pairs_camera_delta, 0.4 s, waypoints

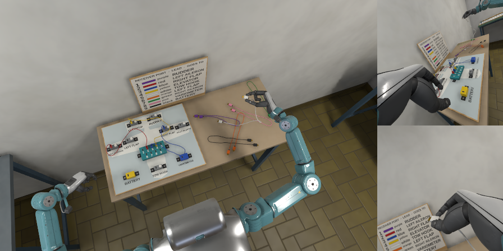R 292 -136 1164, -93 -12 36, 18 -97 14, 4, tips 16 34 125, 15 60 126, 7 45 65. L -450 270 1114, 32 35 88, -35 91 -23, 16, tips 15 -25 124, 15 -68 125, 7 -44 74. Base. Camera 1356, -2 -43 -90

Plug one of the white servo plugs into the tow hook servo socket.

R: position x=+36 y=-60 z=-129 rotation rx=+10.4 ry=-7.4 rz=+7.6 grip=-4 thumb thumb_x=+0 thumb_y=+7 thumb_z=-2 index index_x=+1 index_y=-8 index_z=-2 middle middle_x=+0 middle_y=+0 middle_z=+0 | L: position x=+0 y=+0 z=+0 grip=-1 thumb thumb_x=+0 thumb_y=+0 thumb_z=+0 index index_x=+0 index_y=+0 index_z=+0 middle middle_x=+0 middle_y=+0 middle_z=+0 | base forward=+0 left=+0 turn_left=+0.0
